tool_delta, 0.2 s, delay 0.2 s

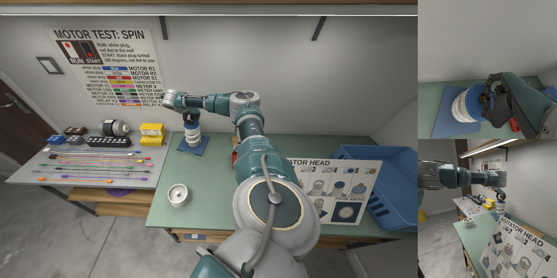R -99 504 633, 1 100 1, 69 -1 73, 3, tips 16 33 106, 26 58 109, 6 45 63, -10 43 56, -22 42 51. Base. Head -55 45. Camera 693, 0 71 70, 100 0 0

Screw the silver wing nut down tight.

R501498499500500500506t502495500i501505500m500500500r500499500l501500501
